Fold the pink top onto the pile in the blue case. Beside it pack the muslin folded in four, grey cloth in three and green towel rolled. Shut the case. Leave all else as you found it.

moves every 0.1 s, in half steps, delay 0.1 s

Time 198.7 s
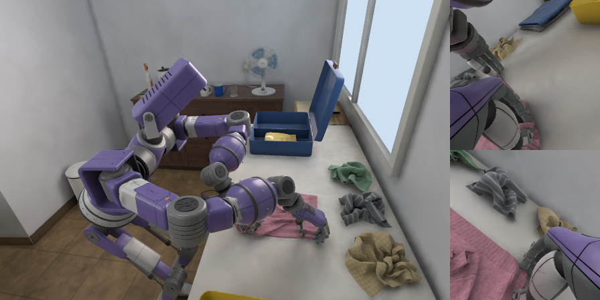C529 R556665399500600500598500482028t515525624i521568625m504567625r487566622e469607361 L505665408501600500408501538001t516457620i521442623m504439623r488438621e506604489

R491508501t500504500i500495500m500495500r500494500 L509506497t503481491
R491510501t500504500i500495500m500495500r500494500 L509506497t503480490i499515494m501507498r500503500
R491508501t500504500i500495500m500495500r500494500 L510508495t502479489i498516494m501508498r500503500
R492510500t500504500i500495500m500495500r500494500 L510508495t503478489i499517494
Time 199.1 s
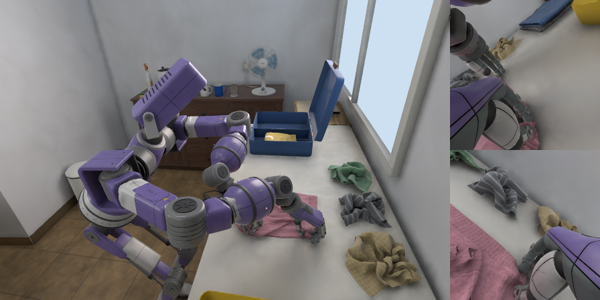C529 R554665399500600500598500482016t515530624i521562625m504561625r487558622e468607361 L507665407501600500408501538000t516457620i520442624m504442623r488442621e506605488

R492510500t500504500i500495500m500494500r500494500 L511508497t503478489
R492510500t500504500i500495500m500494500r500494499 L509508499t503477489i500518493m500508498r500502500
R491510501t500504500i500495500m500494500r500494499 Lt503476488m500508497
R492510500t500504500i500495500m500494499 L503508499t502475488i498518492m500508497r500502500
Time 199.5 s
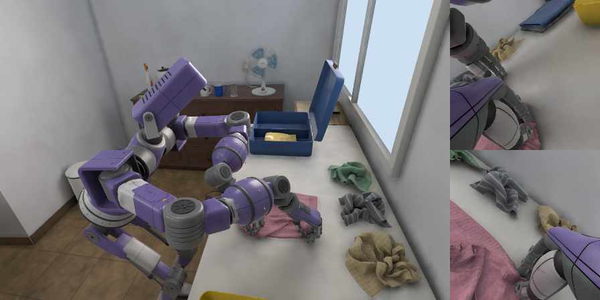C529 R553665399500600500598500482006t515535624i521557625m504555626r487551622e468607360 L508665407501600500407501538000t517457621i522442624m504443624r488444621e506605488

Rt500504500i500495500m500494499 Li498519492m501509497r500502500
Rt500505500i500498500 Lt503474487
R500510500t500506500i500499500
Rt501515495i499490496m501495497 L502508501i499521491r500501500
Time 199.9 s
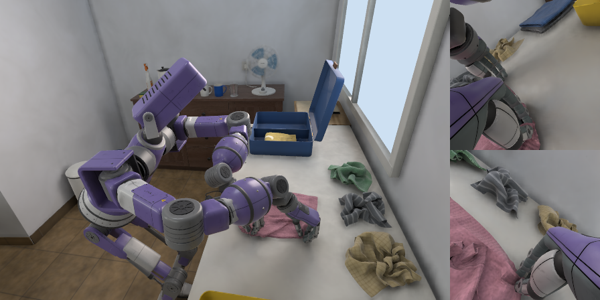C529 R552665400500600500598500482001t515536625i521554626m503550626r487547621e467607359 L508665406501600500408501538000t516457621i520442625m504444624r488447621e506605488

Rt503529487i498481492m501490495 Lm500509496
Rt505539479i497474488m502486493 Lt502473486m500510496r500501500
Li492515493r500502500
Rt506536481m502493496 Lt502473486m501510496
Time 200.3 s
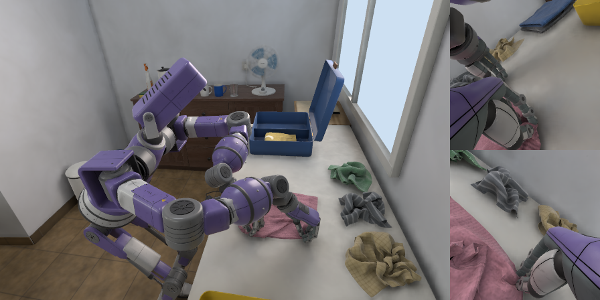C529 R552665400500600500598500482000t514540624i521553626m504543623r487547621e467607359 L508665406501600500407501538000t517457621i529447624m504444624r488448621e506605488

hold
R500508500 Li493517492
Rt506536480 L502506501i494518492
R502492507i497474487 L503488509i497520491
